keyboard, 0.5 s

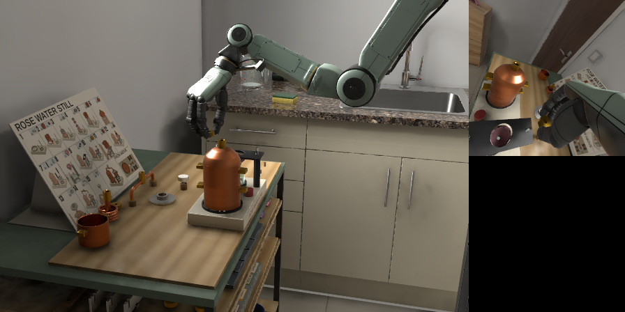R -65 448 1480, -1 100 0, -77 0 -64, 21, tips 19 34 149, 31 74 151, 8 75 150, -13 52 68. Base. Camera 1504, 0 33 94, 100 -1 0

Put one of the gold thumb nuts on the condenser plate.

> d20 f5 s2 e8 x15 thumb 1 1 0
